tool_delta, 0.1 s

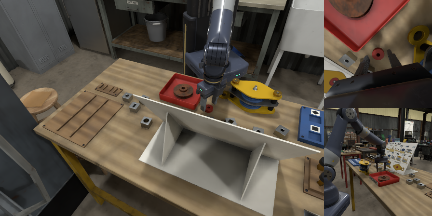R 157 577 589, -1 100 -1, 81 1 59, 53. Camera 607, -4 70 71, 100 6 0

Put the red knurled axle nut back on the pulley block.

R499500513500500500500
